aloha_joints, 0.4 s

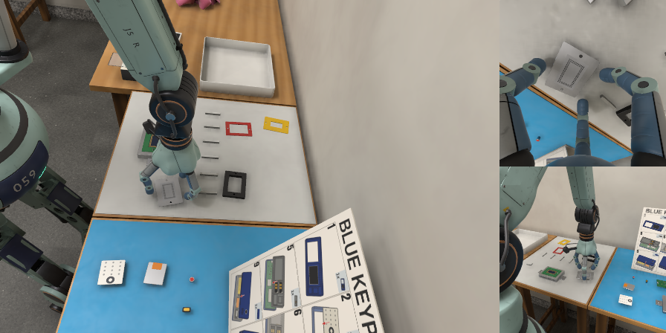R joints -12 28 122 -5 22 -17, 377 82 28, 0 0 -100, 83 55 0, 70, tips 0 -61 147, 29 17 147, -29 17 147. Torso joints 263. Base. Camera 563 -304 638, -6 63 -77, 95 27 15
[-0.201, 0.489, 2.131, -0.087, 0.381, -0.305, 0.49, 0.000, -0.061, 0.147, 0.029, 0.017, 0.147, -0.029, 0.017, 0.147, 0.263, 0.000, 0.000, 0.000]

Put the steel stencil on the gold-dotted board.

[-0.200, 0.508, 2.129, -0.091, 0.361, -0.302, 0.49, 0.000, -0.057, 0.147, 0.028, 0.016, 0.147, -0.029, 0.017, 0.147, 0.263, 0.000, 0.000, 0.000]
